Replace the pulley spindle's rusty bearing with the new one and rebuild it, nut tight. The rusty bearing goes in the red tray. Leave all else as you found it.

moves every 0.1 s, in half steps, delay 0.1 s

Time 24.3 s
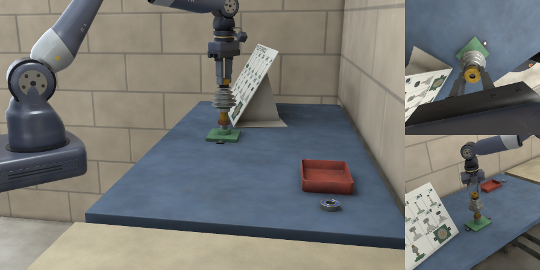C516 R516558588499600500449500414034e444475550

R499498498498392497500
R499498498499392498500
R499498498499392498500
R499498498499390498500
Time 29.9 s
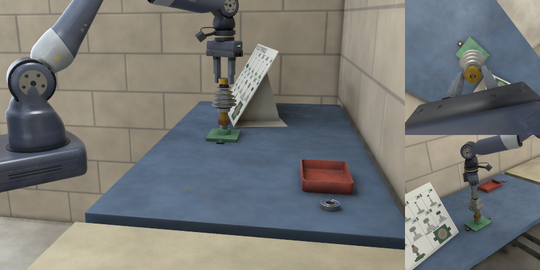C516 R516558587500600500430500572043e444475550

hold
R499498498502500499460
R499498498502500499460
R498498497500500500461
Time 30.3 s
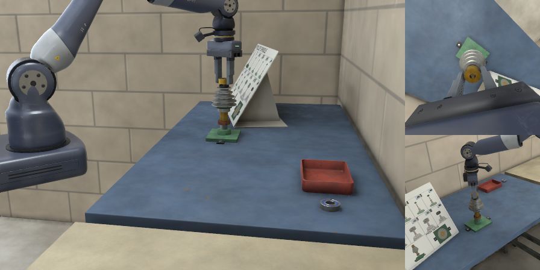C516 R516558588500600500433500575035e443475550

hold
hold
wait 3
R499498498500454500500
R499498498499408498500
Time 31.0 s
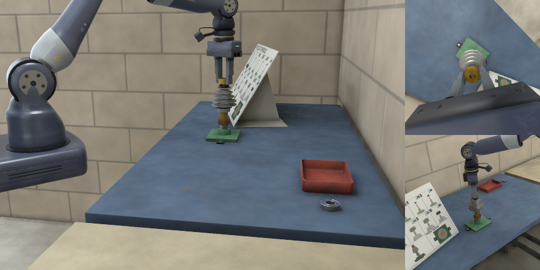C516 R516558588500600500430500571034e443475550

R499498498497394500500
R498498497497394500500
R499498498499392498500
R499498498499394498500
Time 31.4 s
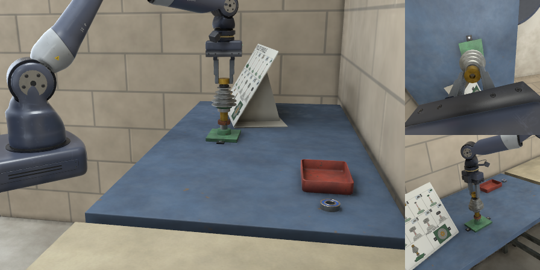C516 R516558588499600500400499499034e443475550

R500498497499392498500
R500498497498392497500
R500498497498392497500
R500498497499390498500
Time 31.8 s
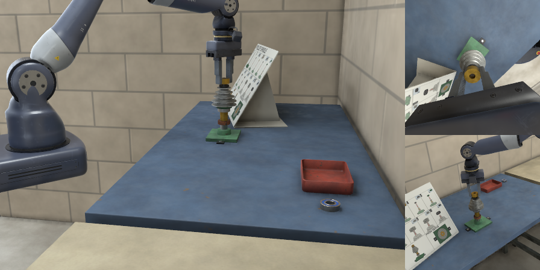C516 R516558588499600500433500426034e444475550

R500498497499390498500
R500498497499392498500
R499498498499394498500
R499498498499392498500
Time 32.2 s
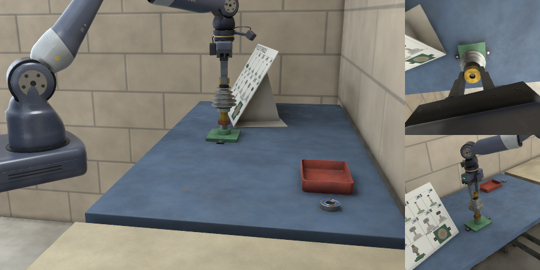C516 R516557588499600500509500400034e444475550

R499498498500392497500
R499498498500392497500
R499498498499392498500
R499498498499392498500
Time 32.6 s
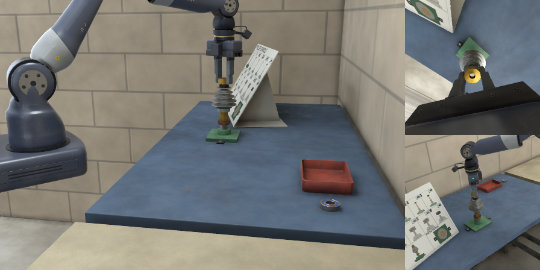C516 R516557587499600500579501439034e444475550

R499498498499392498500
R499498498499392498500
R499498498500392497500
R499498498500394497500
